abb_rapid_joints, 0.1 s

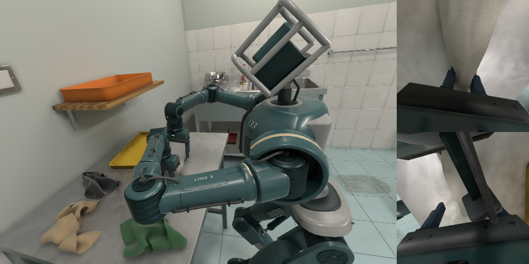R joints 100 24 -91 100 94 -89 -13, 448 -49 895, 9 1 -100, 100 -2 9, 88. L joints 89 26 -88 98 89 -91 -18, 450 70 837, 1 0 -100, -100 1 -1, 29. Torso joints 271. Base. Camera 121 606 1330, 28 -86 -42, -96 -26 -10
T_ROB_R: MoveAbsJ [99.7,24.1,-91.5,100.2,94.2,-89.0,-13.1], vmax, fine, tool0;
T_ROB_R: g_MoveTo 87.8;
T_ROB_L: MoveAbsJ [88.6,26.4,-88.4,98.3,88.7,-90.9,-18.5], vmax, fine, tool0;
T_ROB_L: g_MoveTo 29.0;
Set_torso [270.8];
Set_base [0.0,0.0,0.0];

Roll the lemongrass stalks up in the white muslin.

T_ROB_R: MoveAbsJ [98.1,23.1,-91.3,96.5,96.8,-90.1,-15.8], vmax, fine, tool0;
T_ROB_L: g_MoveTo 27.7;
Set_base [0.1,0.1,0.0];
